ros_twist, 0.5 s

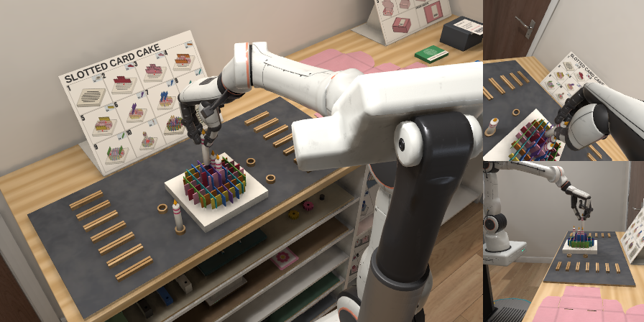R 621 69 205, 9 -1 -100, 94 33 8, 6, tips 22 50 176, 33 75 178, 9 79 179, -14 60 79, -31 60 72. Base. Camera -227 401 914, 67 -34 -66, -49 -87 -4

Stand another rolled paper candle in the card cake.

twist: {linear: {x: 0.000, y: 0.001, z: -0.006}, angular: {x: 0.00, y: 0.00, z: 0.00}}
gripper: {position: 0.000}
thumb: {thumb_x: 0.000, thumb_y: 0.000, thumb_z: 0.000}
index: {index_x: 0.000, index_y: 0.000, index_z: 0.000}
middle: {middle_x: 0.000, middle_y: 0.000, middle_z: 0.000}
ring: {ring_x: -0.001, ring_y: 0.002, ring_z: -0.001}
little: {little_x: 0.000, little_y: 0.000, little_z: 0.000}
cmd_vel: {linear: {x: 0.000, y: 0.000}, angular: {z: 0.000}}
